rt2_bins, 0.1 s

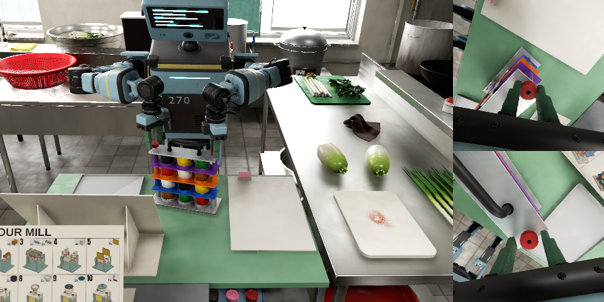R 487 -113 1089, 0 0 -100, 79 -62 0, 42. L 549 104 1088, 0 -1 -100, 97 26 -1, 26. Base. Camera 1737 84 1733, -88 4 -47, 4 100 3

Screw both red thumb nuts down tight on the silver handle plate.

0 128 128 128 128 128 128 158 128 128 128 128 128 128 255 128 128 128
